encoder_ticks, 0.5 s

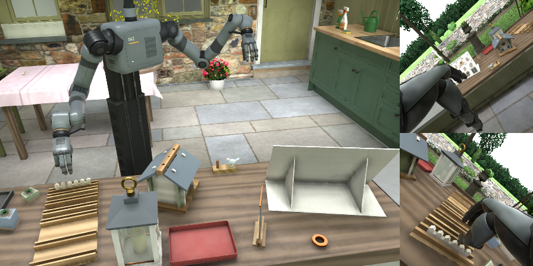R joints -31 15 29 113 22 -39 7, 343 -594 933, 24 -16 -96, 82 -50 29, 27, tips 16 25 123, 25 69 125, 6 69 125, -13 40 67. L joints 12 41 32 116 77 -99 -26, 503 401 1205, 17 -14 -98, -74 63 -22, 96, tips 17 13 122, 29 -106 123, 6 -107 125, -18 -107 121. Torso joints 795. Base. Camera 1466 -964 1640, -62 63 -47, 72 69 -3
1697,2219,2373,3338,2300,1600,2123,27,16,25,123,25,69,125,6,69,125,-13,40,67,2180,2514,2409,3369,2922,926,1752,96,17,13,122,29,-106,123,6,-107,125,-18,-107,121,795,0,0,2048

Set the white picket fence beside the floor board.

1713,2208,2349,3272,2296,1660,2097,28,16,25,124,26,68,124,6,69,125,-13,40,67,2180,2514,2408,3369,2922,926,1752,96,17,13,122,29,-106,123,6,-107,125,-18,-107,121,795,0,0,2048
